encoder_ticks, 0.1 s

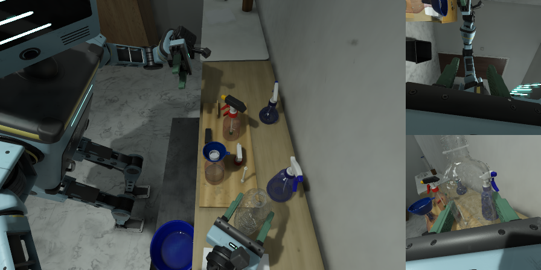R joints 96 60 -63 84 -27 38 -77, 662 -272 214, 54 84 -11, 84 -54 -1, 67. L joints 73 41 -22 118 -60 58 42, 459 97 298, 0 -100 -4, -15 -4 99, 52. Torso joints 320. Base. Camera 571 -426 720, -6 58 -81, 100 3 -5
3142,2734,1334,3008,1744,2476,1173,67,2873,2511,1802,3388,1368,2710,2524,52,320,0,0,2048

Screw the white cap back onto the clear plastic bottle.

3113,2724,1350,2993,1760,2485,1143,63,2846,2527,1814,3392,1411,2702,2573,52,320,0,0,2048
